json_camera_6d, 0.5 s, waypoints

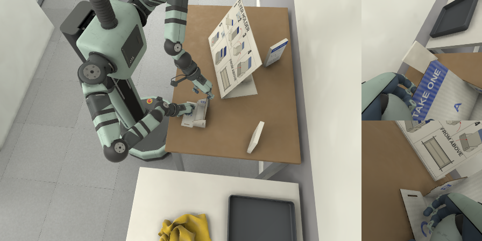R 31 -40 1235, 19 36 92, 91 -41 -3, 28, tips 14 11 90, 13 68 91, 5 37 62, -8 34 55. L 100 -111 1062, 8 42 90, -85 -44 28, 28, tips 13 -11 90, 13 -68 91, 6 -37 62, -8 -34 56. Base. Camera 1110, -7 -41 -91
{"right": {"position": [0.031, -0.040, 1.235], "rotation": [-0.364, -0.841, 0.401, 0.912, -0.409, -0.029], "gripper": 0.028, "thumb": [0.014, 0.011, 0.090], "index": [0.013, 0.068, 0.091], "middle": [0.005, 0.037, 0.062], "ring": [-0.008, 0.034, 0.055]}, "left": {"position": [0.100, -0.111, 1.062], "rotation": [-0.516, 0.795, -0.318, -0.852, -0.440, 0.283], "gripper": 0.028, "thumb": [0.013, -0.011, 0.090], "index": [0.013, -0.068, 0.091], "middle": [0.006, -0.037, 0.062], "ring": [-0.008, -0.034, 0.056]}, "base": [0.000, 0.000, 0.000]}

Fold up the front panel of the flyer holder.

{"right": {"position": [0.045, -0.037, 1.233], "rotation": [-0.366, -0.840, 0.400, 0.911, -0.412, -0.034], "gripper": 0.028, "thumb": [0.013, 0.011, 0.090], "index": [0.013, 0.068, 0.091], "middle": [0.005, 0.037, 0.062], "ring": [-0.008, 0.034, 0.056]}, "left": {"position": [0.099, -0.109, 1.068], "rotation": [-0.519, 0.794, -0.318, -0.852, -0.448, 0.271], "gripper": 0.028, "thumb": [0.013, -0.012, 0.090], "index": [0.013, -0.068, 0.091], "middle": [0.006, -0.037, 0.064], "ring": [-0.008, -0.033, 0.056]}, "base": [0.000, 0.000, 0.000]}
